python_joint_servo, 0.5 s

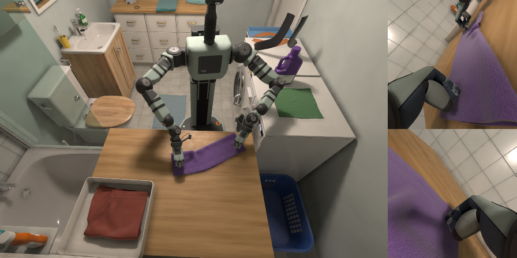R joints 93 40 53 87 12 31 -58, 643 -226 844, 28 1 -96, 96 6 28, 0, tips 18 37 67, 14 40 105, 5 37 63, -8 34 56. L joints 53 49 109 99 26 19 -108, 551 117 835, 22 -18 -96, -74 61 -28, 0, tips 18 -37 68, 16 -33 101, 5 -36 63, -9 -33 56. Torso joints 740. Base. Camera 1093 -200 1821, -58 6 -81, 10 99 0
right.servo_j([1.616, 0.704, 0.923, 1.512, 0.207, 0.539, -1.011])
right.gripper.move(0.000)
right.move_thumb(0.018, 0.037, 0.067)
right.move_index(0.014, 0.040, 0.105)
right.move_middle(0.005, 0.037, 0.063)
right.move_ring(-0.008, 0.034, 0.056)
left.servo_j([0.924, 0.848, 1.900, 1.726, 0.453, 0.324, -1.883])
left.gripper.move(0.000)
left.move_thumb(0.018, -0.037, 0.068)
left.move_index(0.016, -0.033, 0.101)
left.move_middle(0.005, -0.036, 0.063)
left.move_ring(-0.009, -0.033, 0.056)
torso.move(0.740)
base.move(0.000, 0.000, 0.000)

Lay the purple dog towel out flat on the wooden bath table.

right.servo_j([1.588, 0.688, 0.911, 1.481, 0.174, 0.534, -1.018])
left.servo_j([0.922, 0.844, 1.898, 1.719, 0.449, 0.322, -1.887])
left.move_index(0.015, -0.033, 0.101)
left.move_ring(-0.009, -0.034, 0.057)
